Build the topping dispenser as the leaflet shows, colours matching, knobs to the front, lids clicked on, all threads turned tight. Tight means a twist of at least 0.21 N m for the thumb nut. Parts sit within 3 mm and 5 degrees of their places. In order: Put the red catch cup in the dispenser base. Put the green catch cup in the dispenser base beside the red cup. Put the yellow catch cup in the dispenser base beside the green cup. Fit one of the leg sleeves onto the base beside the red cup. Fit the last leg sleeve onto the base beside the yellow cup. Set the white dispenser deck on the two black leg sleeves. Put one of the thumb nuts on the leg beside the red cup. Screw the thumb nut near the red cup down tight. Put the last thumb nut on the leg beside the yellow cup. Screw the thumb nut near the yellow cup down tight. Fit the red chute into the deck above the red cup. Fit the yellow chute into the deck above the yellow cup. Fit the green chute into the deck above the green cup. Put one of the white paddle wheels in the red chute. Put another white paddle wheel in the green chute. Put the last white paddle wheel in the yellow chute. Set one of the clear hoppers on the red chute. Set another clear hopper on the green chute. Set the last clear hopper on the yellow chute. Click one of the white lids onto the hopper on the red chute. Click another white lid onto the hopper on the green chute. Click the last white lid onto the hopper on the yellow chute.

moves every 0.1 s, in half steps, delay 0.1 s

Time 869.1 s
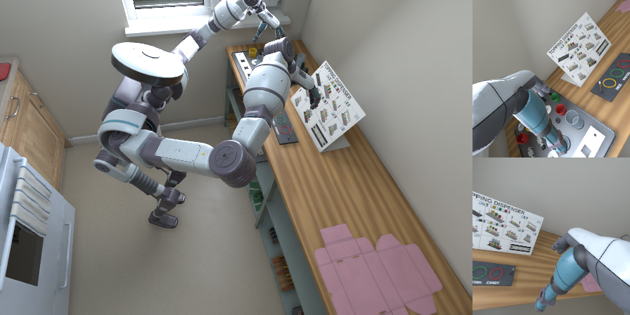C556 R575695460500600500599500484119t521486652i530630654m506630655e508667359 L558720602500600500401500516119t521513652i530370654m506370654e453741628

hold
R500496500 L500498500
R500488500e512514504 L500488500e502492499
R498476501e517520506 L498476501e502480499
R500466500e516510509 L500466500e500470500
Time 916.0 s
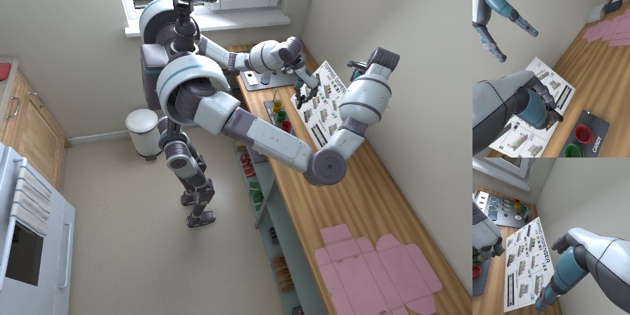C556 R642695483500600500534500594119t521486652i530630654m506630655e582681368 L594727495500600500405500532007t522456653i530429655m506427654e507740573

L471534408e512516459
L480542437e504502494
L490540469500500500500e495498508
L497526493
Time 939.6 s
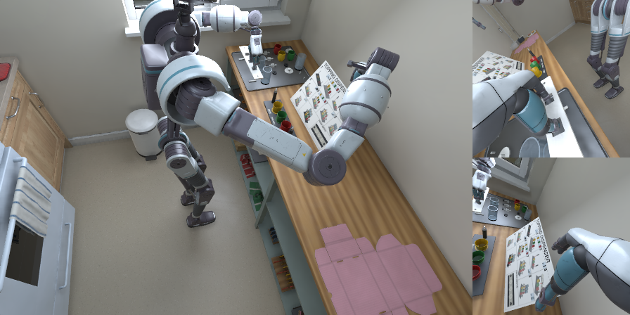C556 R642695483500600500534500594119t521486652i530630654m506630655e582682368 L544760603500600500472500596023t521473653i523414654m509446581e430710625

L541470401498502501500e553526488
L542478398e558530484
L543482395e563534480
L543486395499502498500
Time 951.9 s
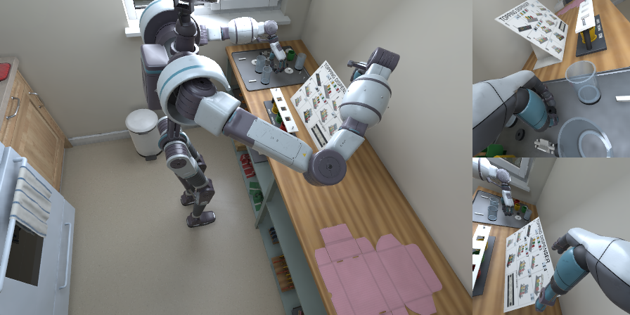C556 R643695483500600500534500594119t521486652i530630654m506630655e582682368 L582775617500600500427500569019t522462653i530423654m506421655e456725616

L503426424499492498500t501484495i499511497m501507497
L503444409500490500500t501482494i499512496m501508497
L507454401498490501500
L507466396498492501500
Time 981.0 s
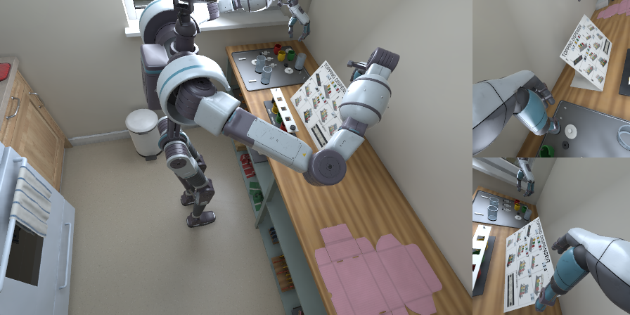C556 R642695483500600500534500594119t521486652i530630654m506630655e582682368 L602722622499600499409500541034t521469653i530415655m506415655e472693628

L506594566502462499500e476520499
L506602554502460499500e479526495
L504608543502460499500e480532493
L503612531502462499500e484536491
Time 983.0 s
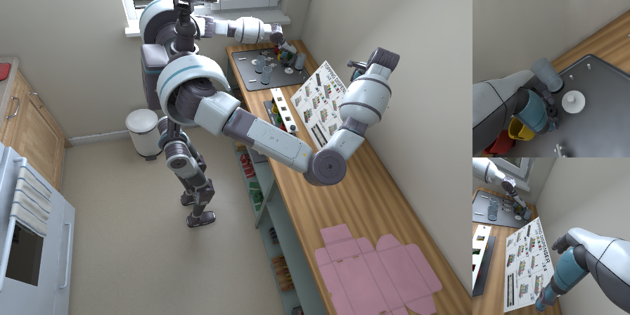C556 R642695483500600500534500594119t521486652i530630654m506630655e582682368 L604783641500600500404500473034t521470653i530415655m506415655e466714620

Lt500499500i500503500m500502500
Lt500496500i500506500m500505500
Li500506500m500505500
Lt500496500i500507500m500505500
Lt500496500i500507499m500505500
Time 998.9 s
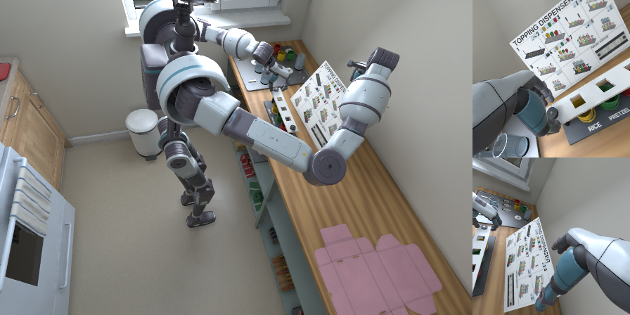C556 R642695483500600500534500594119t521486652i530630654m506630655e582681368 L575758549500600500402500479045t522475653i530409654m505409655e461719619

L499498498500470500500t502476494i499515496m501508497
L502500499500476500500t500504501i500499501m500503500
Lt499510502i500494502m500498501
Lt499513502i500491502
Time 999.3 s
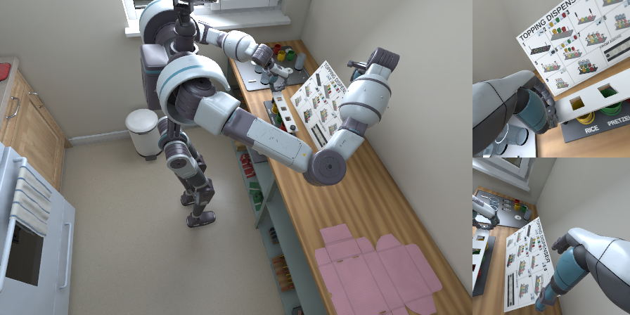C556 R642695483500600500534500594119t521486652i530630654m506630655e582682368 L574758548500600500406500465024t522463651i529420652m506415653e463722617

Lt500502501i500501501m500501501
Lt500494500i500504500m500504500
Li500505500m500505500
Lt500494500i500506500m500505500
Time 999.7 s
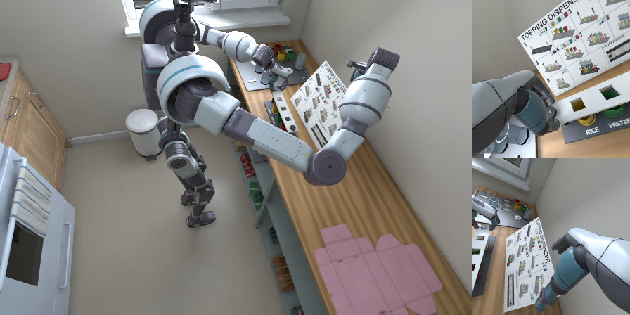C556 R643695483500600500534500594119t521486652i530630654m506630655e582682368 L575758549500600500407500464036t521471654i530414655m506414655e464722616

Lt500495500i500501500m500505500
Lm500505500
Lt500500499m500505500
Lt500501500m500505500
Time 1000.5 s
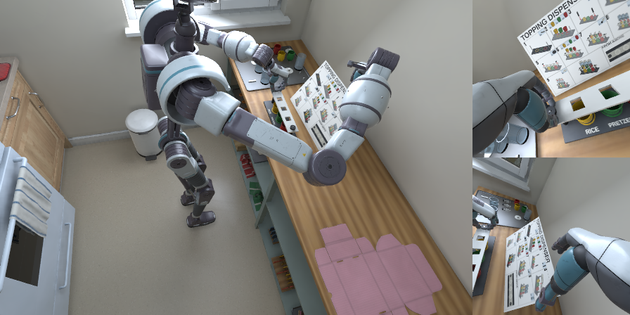C556 R642695483500600500534500594119t521486652i530630654m506630655e582682368 L574758548500600500407500464020t522463653i530423653m506421654e464722616

Lt502476492m500509496
Lt502476492i499512496m501510496
L503500501500504500500
L501500502500526500500
L498500501500550500500
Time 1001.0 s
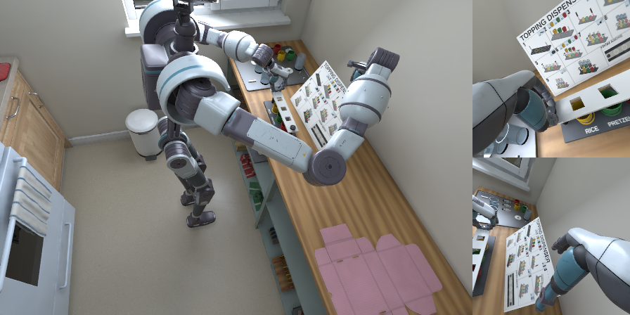C556 R642695483500600500534500594119t521486652i530630654m506630655e582682368 L574758548500600500405500467018t522461653i530424653m506422654e464722617

L498500501500562500500
L498500501499564498500
L499500503497566499500
L499500503498566501500
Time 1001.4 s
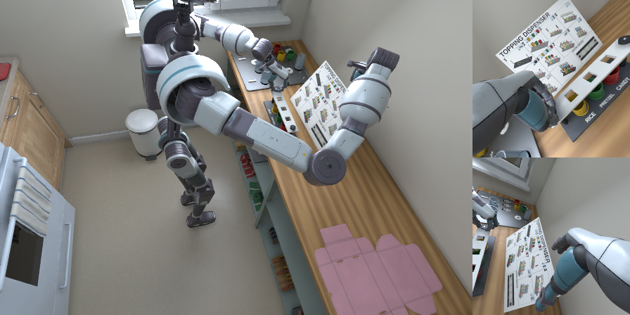C556 R642695483500600500534500594119t521486652i530630654m506630655e582682368 L574758548500600501401500511018t523461653i530423653m506422654e458714622

L499500503498564501500
L499500503497564499500
L500500504497564499500
L500500504500564500500
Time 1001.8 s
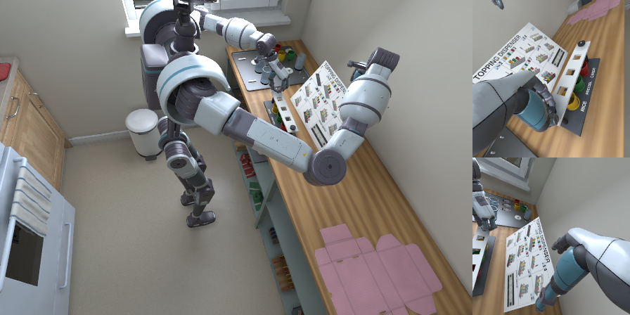C556 R642695483500600500534500594119t521486652i530630654m506630655e582682368 L573758549500600500417500555018t523461653i530423653m506422654e457706626

L501500502500566500500
L501502504500566500500t499477492i500513496m500509497
L501502504498564501500
L501502504499564503500
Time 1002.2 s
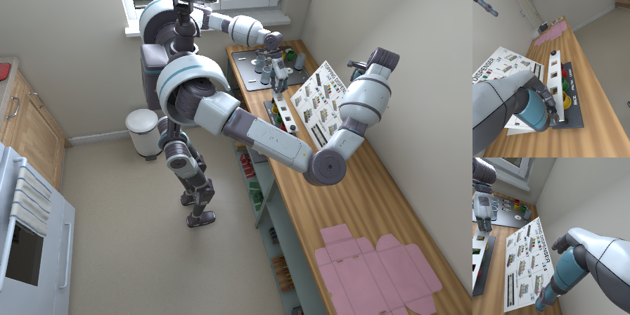C556 R642695483500600500534500594119t521486652i530630654m506630655e582682368 L573758549501600500451500587018t524461653i530423654m506422654e462704626

L501502504501566502500e556502485
L501502502501566502500
L501502502501566502500
L501502504501566502500t497477492
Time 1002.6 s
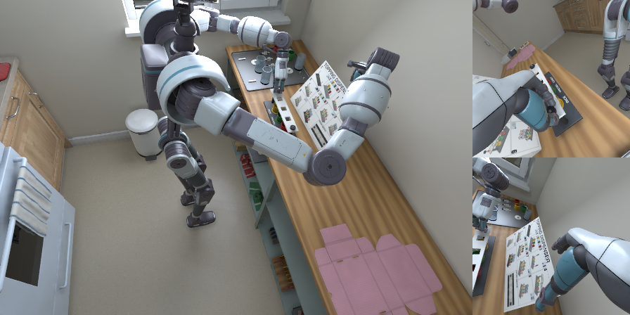C556 R642695483500600500534500594119t521486652i530630654m506630655e582682368 L573758550500600499496501600018t524461653i530423654m506422654e473705623

L501502502503566501500
L501502502503566501500
L501502502503566501500e565492473
L501502502503562501500
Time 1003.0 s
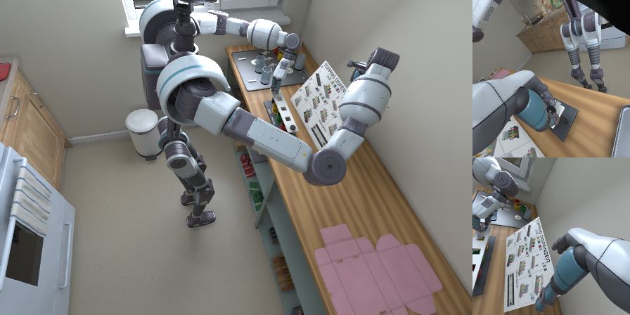C556 R642695483500600500534500594119t521486652i530630654m506630655e582682368 L573758550501600499542501591017t525461653i530422654m505423654e486706618

L501502502503540501500t494478492i499514495
hold
Lt490480493m502509496
hold
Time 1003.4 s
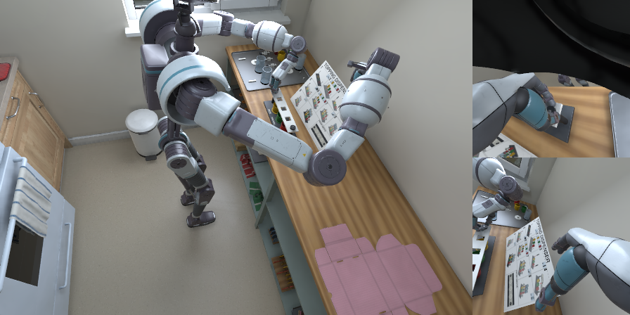C556 R643695483500600500534500594119t521486652i530630654m506630655e582682368 L573758550500600500561500579015t528459652i530423653m505423654e493705614

hold
Lt489480492
Lt494490497i500507498m501505498
Lt500499500i500500501m500501500
Lt500501500i500499500m500499500
hold
Lt499501500i500499500m500499500
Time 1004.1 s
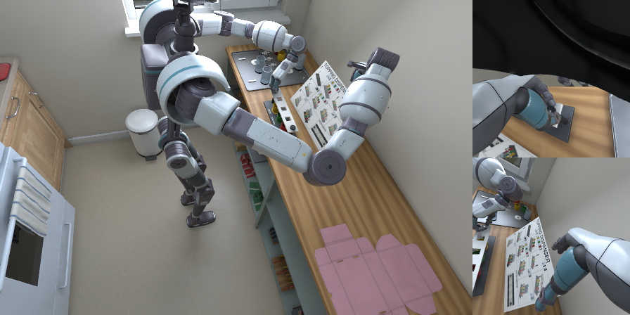C556 R642695483500600500534500594119t521486652i530630654m506630655e582681368 L573757550500600500562500579018t529460653i530422654m505422654e493705614

Li500499500m500499500
Lt498505500i500495500m500494500
Lt495512500i500489500m501489500
Lt493514500i500486500m501488500
Lt493511500i500487501m501491500
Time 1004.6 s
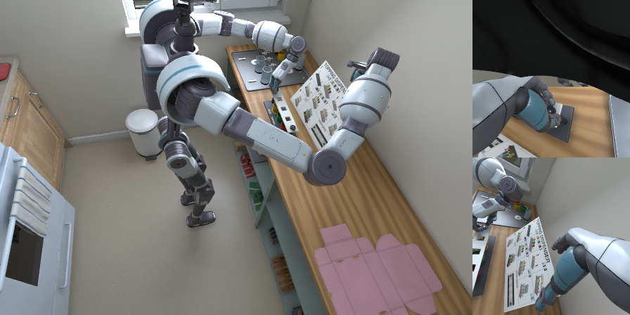C556 R642695483500600500534500594119t521486652i530630654m506630655e582682368 L573758550500600500562500578028t527466653i530417654m505416654e493705614

Lt497502500i500493500m501494500
Lt499498500i500502500
Li500506500m500499501
hold
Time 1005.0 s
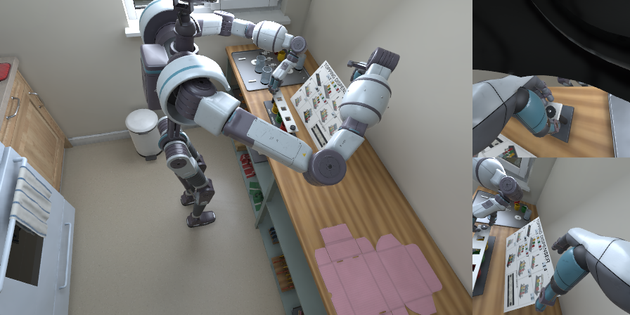C556 R642695483500600500534500594119t521486652i530630654m506630655e582682368 L573758550500600500562500578047t521474653i530406654m506407654e493705614

Lm500501501
Li500502500m500502501
Lm500502501
Lm499503500
L503502501500500500500m499503500
hold
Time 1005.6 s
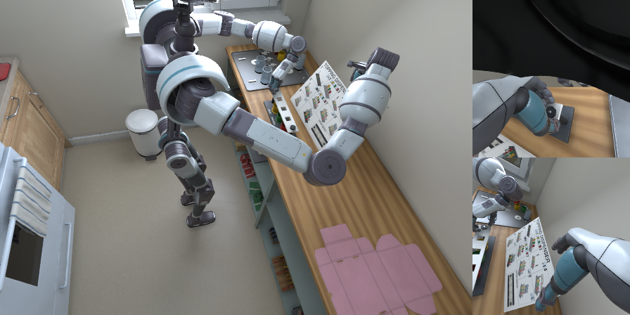C556 R642695483500600500534500594119t521486652i530630654m506630655e582682368 L573757550500600500562500578041t521473653i530412654m506409655e493705614

L500492500t500505500i500495500m500497500
L500476500t500508500i500491500m500491500
L501464508500496500500t500510500i500490500m500490500
L504460522500486500500
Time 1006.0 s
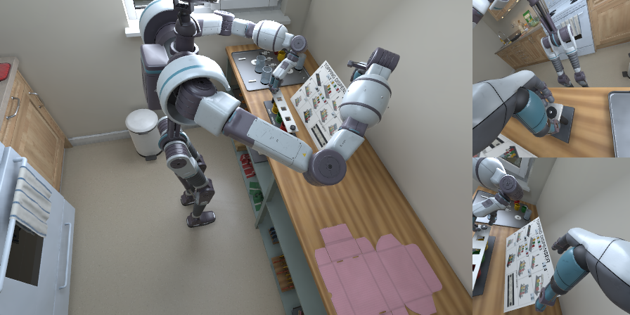C556 R643695483500600500534500594119t521486652i530630654m506630655e582682368 L573755550500600500562500578048t521476653i530407654m506407655e494704615

L505470541500476500500
L509486561500468500500t500501500
L509500574500464500500e457484527
L511504577500462500500
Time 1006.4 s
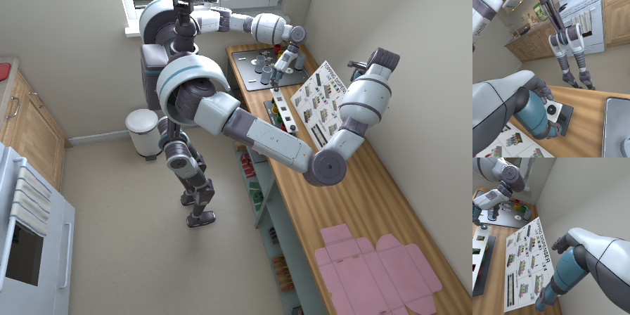C556 R642695483500600500534500594119t521486652i530630654m506630655e582681368 L575749558500600500549500587061t521483653i530401654m505401655e489701618

L511504577500462500500
L510506575500462500500
L510506575499462498500
L510506575501464497500
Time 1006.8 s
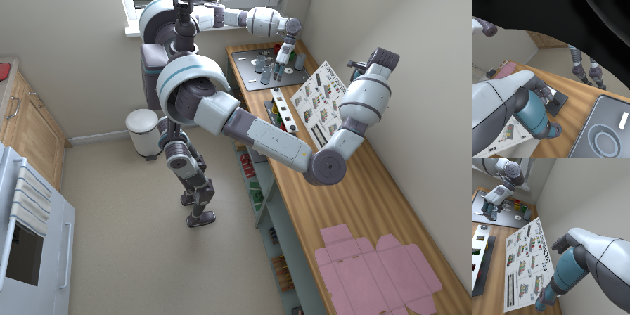C556 R642695483500600500534500594119t521486652i530630654m506630655e582682368 L577750575499600500523500597061t521483653i530401654m505401655e480699623

L509506578502464499500
L510504575502462499500e466486517
L510506575500462500500e465484516
L510506575499462498500
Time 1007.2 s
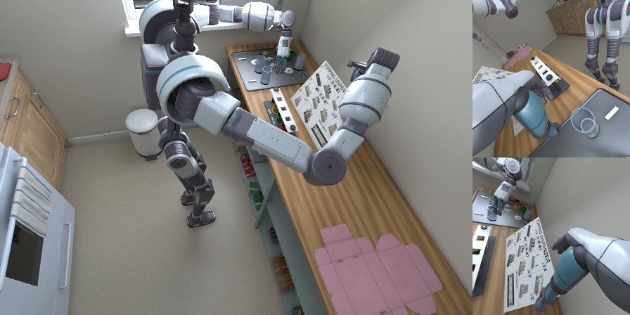C556 R642695483500600500534500594119t521486652i530630654m506630655e582682368 L579751591499600500495500600061t521483653i530401654m505401655e472697626

L510502575501462497500
L508506576502462499500
L510506575502464499500
L510506575502464499500
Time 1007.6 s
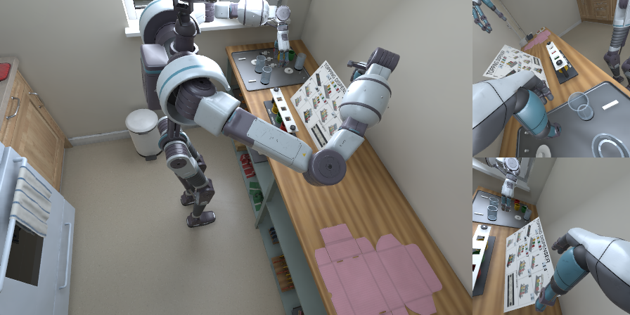C556 R642695483500600500534500594119t521486652i530630654m506630655e582682368 L581752607499600500468500595061t521483653i530401654m505401655e466695629

L510506575500462500500
L510506575499462498500
L509506574501462497500e481488507
L509506574502462499500
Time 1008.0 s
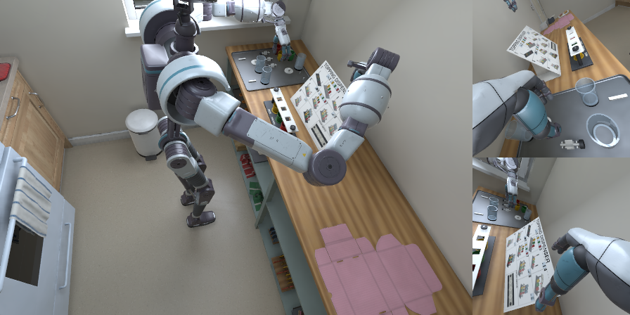C556 R643695483500600500534500594119t521486652i530630654m506630655e582682368 L584753623499600499443500582061t521483653i530401654m505401655e463694630

L510504575502464499500
L510506575502464499500
L510506575502462499500
L510506575502462499500
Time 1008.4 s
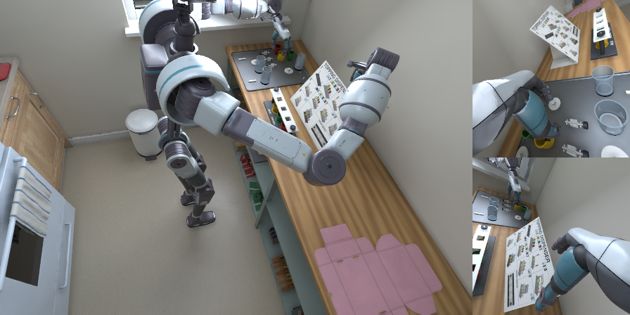C556 R642695483500600500534500594119t521486652i530630654m506630655e582682368 L586755639499600499423500563061t521483653i530401654m505401655e461693630

L509506574502462499500
L511506573502462499500e501492504
L511508573502464499500e503492501
L511512573502464499500e506496500
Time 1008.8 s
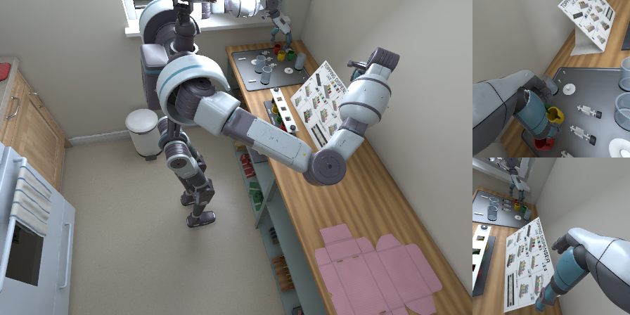C556 R642695483500600500534500594119t521486652i530630654m506630655e582682368 L588756655499600499408500539061t521483653i530401654m505401655e461692631

L512518570501462497500
L510530565502462499500
L507538551502468499500
L505538530504478499500
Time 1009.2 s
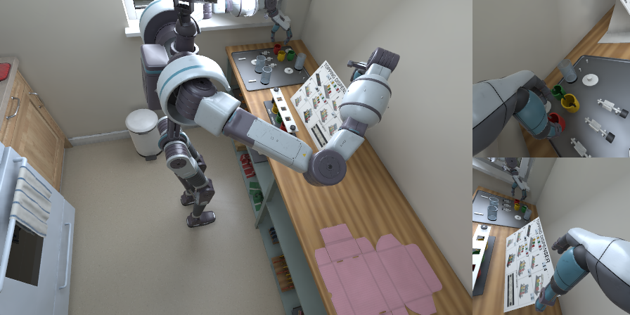C556 R642695483500600500534500594119t521486652i530630654m506630655e582682368 L590760671499600499401500512061t521483653i530401654m505401655e464692630

L502532512504490499500
L502516499502496499500
hold
hold
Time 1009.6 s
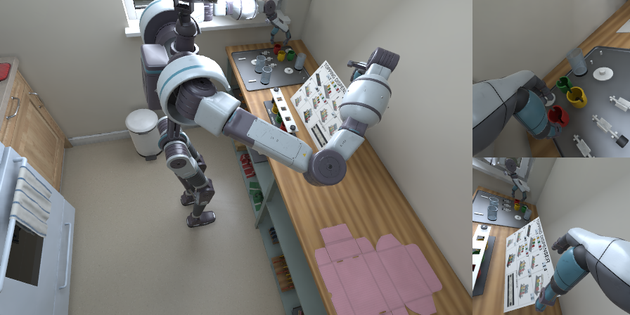C556 R643695483500600500534500594119t521486652i530630654m506630655e582682368 L591766675500600500400500501061t521483653i530401654m505401655e465694629

hold
L499514498500498500500
L499528498500496500500
L499542496500496500500
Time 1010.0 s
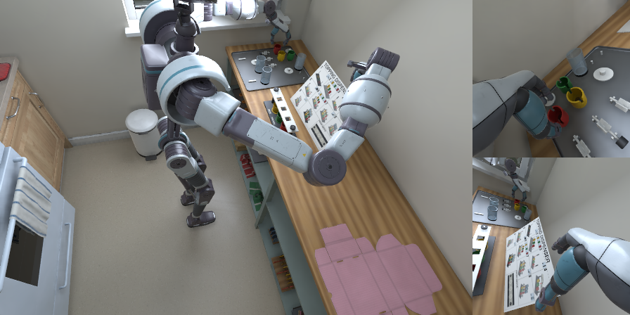C556 R642695483500600500534500594119t521486652i530630654m506630655e582682368 L591767675500600500400500501061t521483653i530401654m505401655e464695629

L499546498
L498544501
L501534502
L500520500
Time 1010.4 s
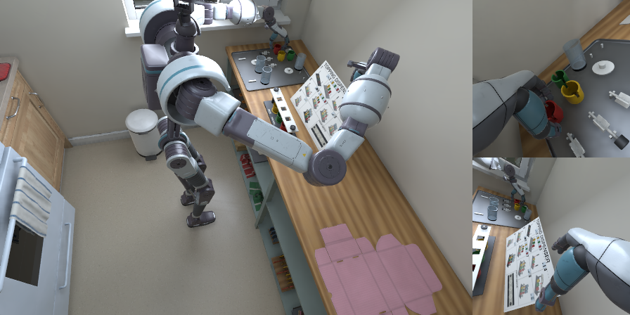C556 R642695483500600500534500594119t521486652i530630654m506630655e582682368 L590776674500600500400500499061t521483653i530401654m505401655e465699628

hold
hold
Lt500498500i500502500m500502500
Lt500495500i500505500m500505500
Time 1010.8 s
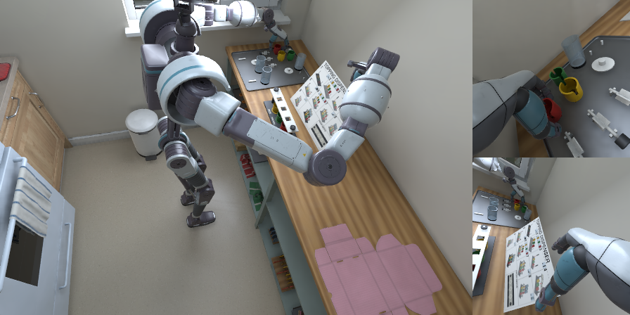C556 R642695483500600500534500594119t521486652i530630654m506630655e582682368 L591778674500600500400500499061t521483653i530401654m505401655e466700627

Lt500495500m500505500
Lt500496500i500505500m500505500
Lt500496500i500504500m500505500
Li500504500m500505500
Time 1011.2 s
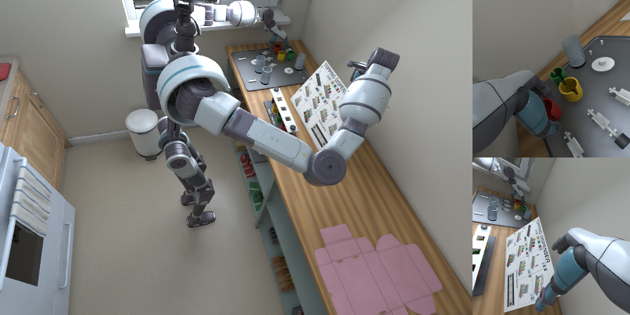C556 R643695483500600500534500594119t521486652i530630654m506630655e582682368 L591778674500600500400500499052t521478653i530406654m505406655e466700627

Lt500497500i500504500m500505500
Lt500496500i500504500m500505500
Lt500501500i500504500m501500500
Lt500497500i500501500m500501499
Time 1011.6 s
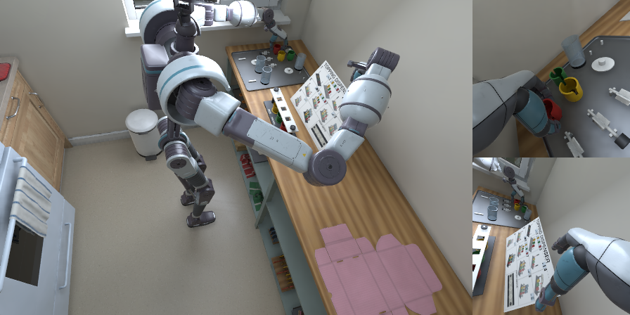C556 R642695483500600500534500594119t521486652i530630654m506630655e582682368 L590778674500600500400500499045t521476653i530411654m505411655e466700627

Lt501489498i500504499m500503498
Lt501482497i500508498m500506498
L500496500t501482497i500510498
L502480499t501483497i500511498m500507499
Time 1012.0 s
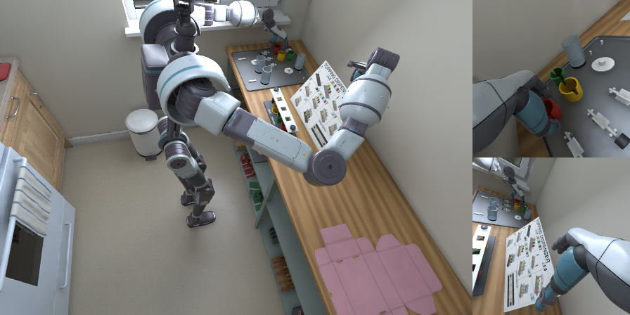C556 R642695483500600500534500594119t521486652i530630654m506630655e582682368 L590778674500600500400500499043t522475653i530411654m506411654e466700627

L501460497t501483497e491476510
L499432487m500508498e481462516
L500410472
L498406451500502500500
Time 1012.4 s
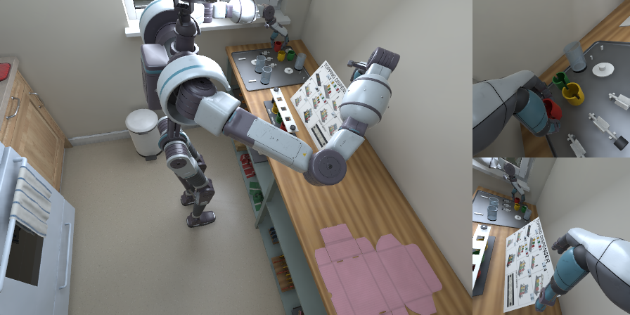C556 R643695483500600500534500594119t521486652i530630654m506630655e582681368 L591770673500600500400500499042t522474653i530412654m505412655e464695629

L497418432
L500432416
L500446406
L496462396498502501500
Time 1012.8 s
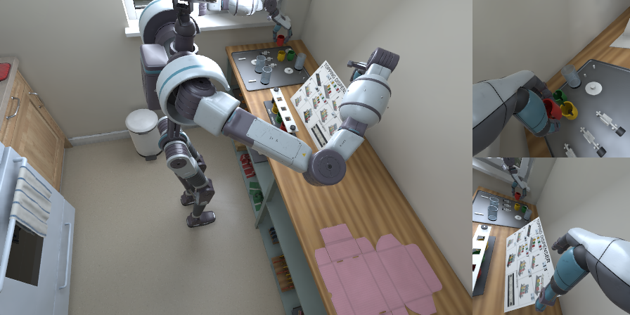C556 R642695483500600500534500594119t521486652i530630654m506630655e582681368 L590752660500600501400500499042t522474653i530412654m505412654e455688633

L497470394e477482507
L499478391e485486506
L498484389498502501500e491494504
L497492387e496500501
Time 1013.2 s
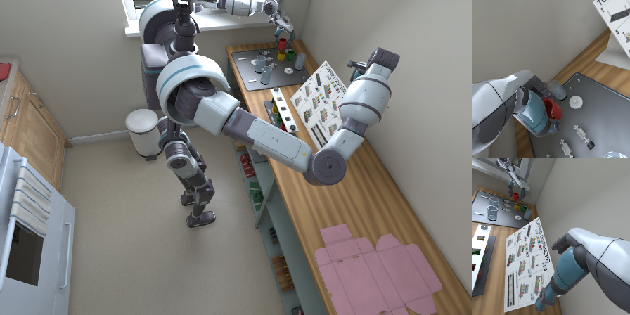C556 R642695483500600500534500594119t521486652i530630654m506630655e582682368 L590745638500600501400500500042t522474653i530412654m505412654e450684634

L500496389e502504499
L500500389e507508497
L497502387498502501500e513512495
L498502389e518510495
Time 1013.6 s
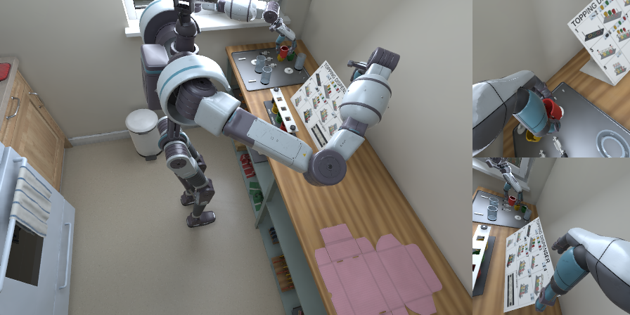C556 R642695483500600500534500594119t521486652i530630654m506630655e582682368 L589744614500600501400500500042t522474653i530412654m505412654e450685634

L498502389498502501500e521516494
L497504387e527522492
L498502389498502501500e532522490
L498502389e538522487
